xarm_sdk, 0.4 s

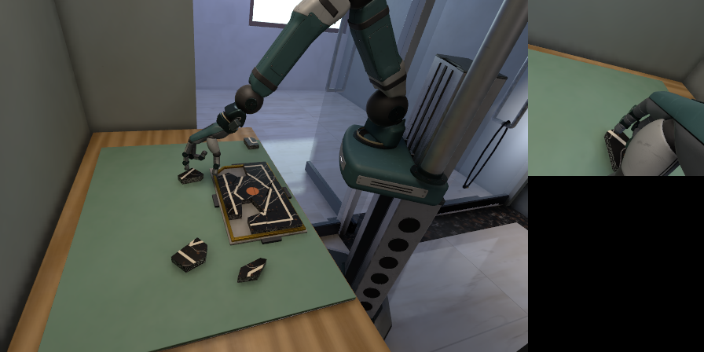R 544 252 73, -4 31 -95, 100 2 -3, 46, tips 15 5 125, 15 88 126, 6 43 74. Base. Camera 261 866 515, 13 -82 -56, -97 -23 11
arm.set_servo_cartesian([544.1, 252.0, 73.0, -178.1, -18.1, 90.5])
arm.set_gripper_position(406)
arm.move_thumb(15.5, 5.1, 124.5)
arm.move_index(15.0, 88.5, 125.6)
arm.move_middle(6.3, 43.3, 74.3)
base.move(0.0, 0.0, 0.0)

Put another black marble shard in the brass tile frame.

arm.set_servo_cartesian([580.8, 223.6, 49.5, -179.9, -18.0, 87.6])
arm.move_thumb(15.4, 5.0, 124.5)
arm.move_index(15.0, 88.7, 125.6)
arm.move_middle(6.3, 43.7, 73.7)
